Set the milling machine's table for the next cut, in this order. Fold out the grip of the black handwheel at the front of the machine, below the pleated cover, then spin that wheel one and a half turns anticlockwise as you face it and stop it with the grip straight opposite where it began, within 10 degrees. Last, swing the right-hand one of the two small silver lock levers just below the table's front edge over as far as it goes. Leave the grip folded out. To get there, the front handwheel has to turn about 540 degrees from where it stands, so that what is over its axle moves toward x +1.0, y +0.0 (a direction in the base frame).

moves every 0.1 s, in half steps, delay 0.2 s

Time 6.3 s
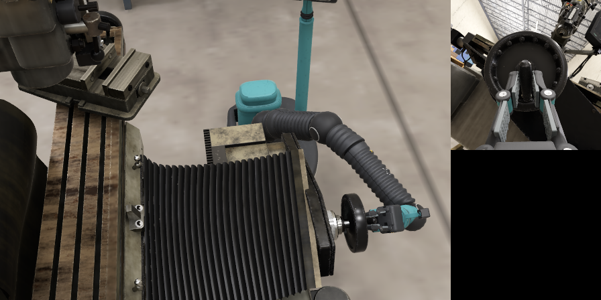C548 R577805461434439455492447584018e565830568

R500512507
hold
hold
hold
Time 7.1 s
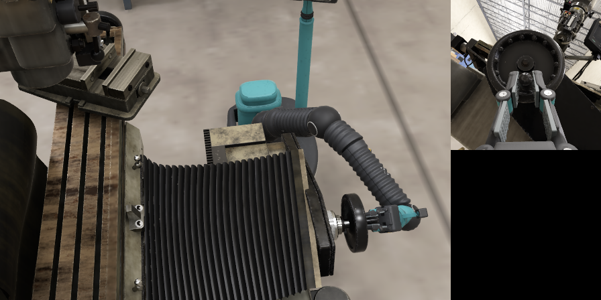C548 R578808464439437452491445583018e563826571

R497440533520502502500
R497428521522502502500
R499424502521502503500
R500426484520500505500
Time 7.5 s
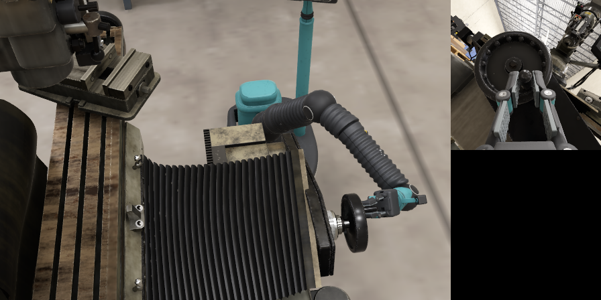C548 R578801470439446443491433574018e560817580

R500422465516500505500
R503434453511500504500
R503452444
R504466442
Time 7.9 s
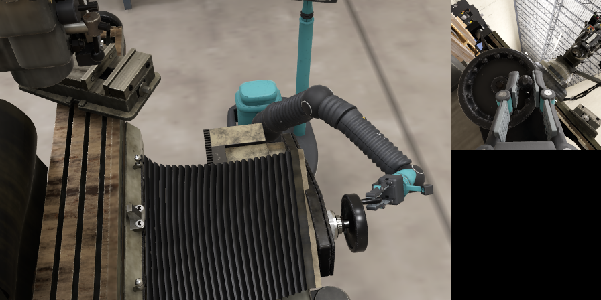C548 R578788465439455435493421561018e559815583

R505480438
R505494438
R508518440498496503504
R504522442
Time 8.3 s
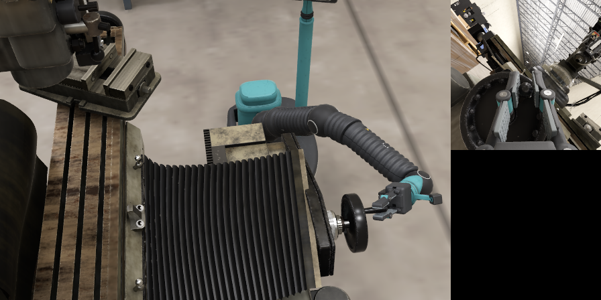C548 R580784453438456435494421560017e564826572

R504536446
R502546457499500502504
R501558471
R499570483
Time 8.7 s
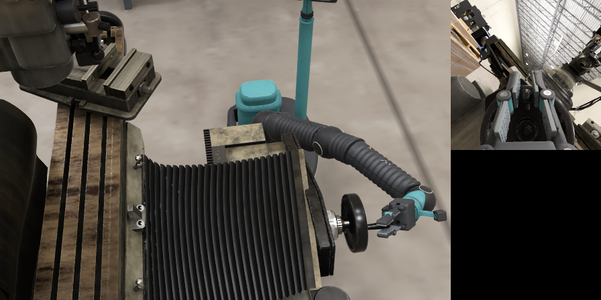C548 R581788444440455435494421561017e567840561

R497568505
R497566521
R493562538499500502504
R494550552
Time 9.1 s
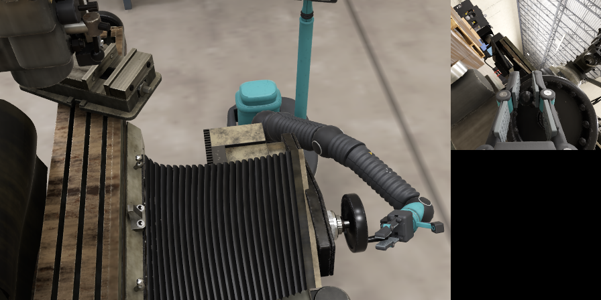C548 R581799442439456434493421560017e567839562

R493546566
R493530570
R489504568
R493488566
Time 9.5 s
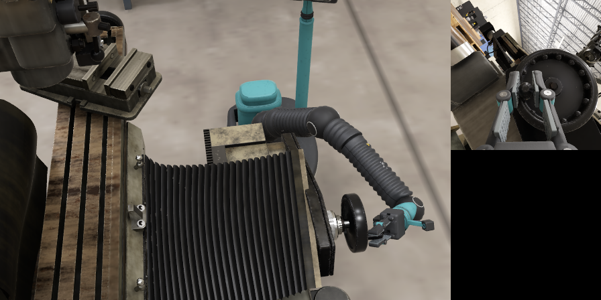C548 R579808453441454434494420560017e563826571

R493474566
R495472562
R494452552
R495442539
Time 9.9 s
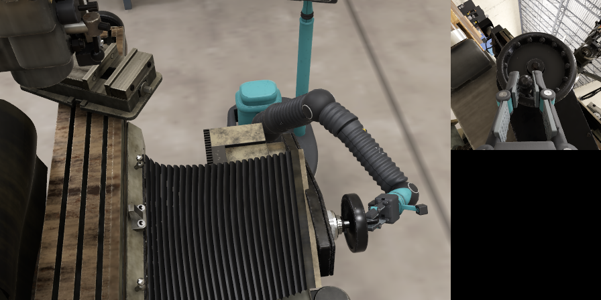C548 R578807464440456433493420559017e560817581

R498434527
R498434508
R502436489
R503436476
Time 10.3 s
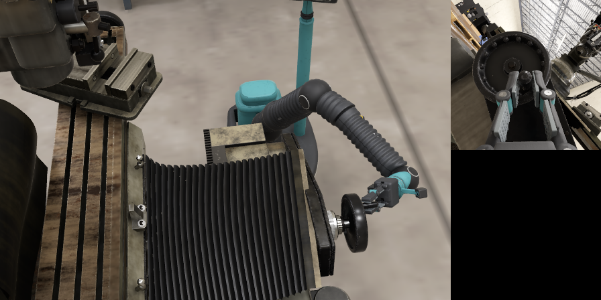C548 R578798470439457433493419559018e557812587

R505442461493500503500
R507450450
R507462441
R507476439
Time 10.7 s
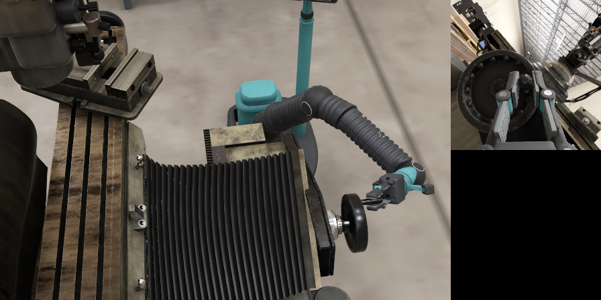C548 R578787463438457434493420559018e559815583

R508494444
R506496448
R505502456
R504510470
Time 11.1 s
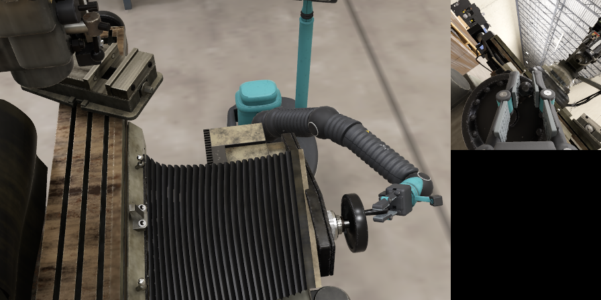C548 R580784452438455435494421561017e564827571

R501502479
hold
hold
hold
